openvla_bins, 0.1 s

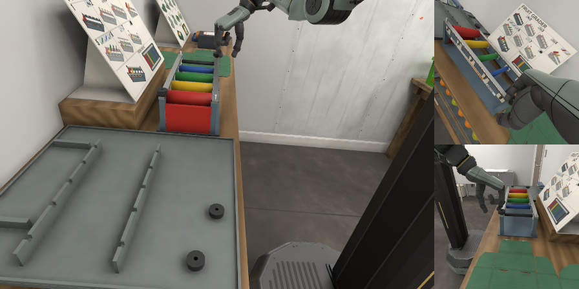R 38 -351 1020, -8 83 56, -94 13 -32, 21, tips 19 27 149, 20 81 149, 8 52 89, -13 49 80. Base. Camera 1268, 8 -83 -55

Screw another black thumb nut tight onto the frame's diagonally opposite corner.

122 127 129 128 128 128 50 128 128 128 128 129 128 128 128 128 128 128 128 128 128 128
